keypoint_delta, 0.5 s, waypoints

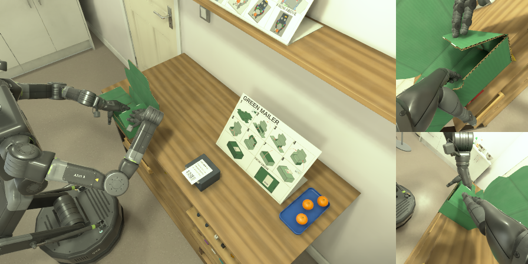R -274 1023 855, -5 100 7, -59 -8 80, 28, tips 55 104 74, 26 141 101, 5 154 101, -18 145 98, -40 123 85. L -427 1098 987, 4 100 3, -91 5 -42, 96, tips 15 13 123, 21 -104 125, 4 -106 125, -12 -106 121, -28 -103 103. Base. Camera 1932, 0 78 63, 100 0 0

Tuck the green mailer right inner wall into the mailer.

R498506506504500494499501502t509494503i499500500m499498502r500500500l500500499 L503511502488494495488506495t499500500i500498500m501508502r500500500l500499500 B500500500
